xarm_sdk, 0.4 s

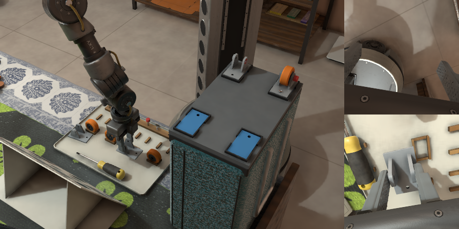R 262 -495 562, -1 1 -100, -67 74 1, 35. L 131 525 674, 0 -1 -100, 100 4 0, 110. Base. Camera 1200 -598 1560, -70 20 -68, 27 96 0
right.set_servo_cartesian([262.4, -494.6, 561.6, 179.3, -0.3, -137.8])
right.set_gripper_position(273)
left.set_servo_cartesian([130.6, 524.8, 673.8, -179.8, 0.3, 92.6])
left.set_gripper_position(850)
base.move(0.0, 0.0, 0.0)

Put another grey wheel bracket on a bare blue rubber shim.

right.set_servo_cartesian([266.0, -483.1, 663.9, 172.8, 0.5, -123.1])
right.set_gripper_position(198)
left.set_servo_cartesian([130.7, 525.1, 673.5, -179.8, 0.3, 92.5])
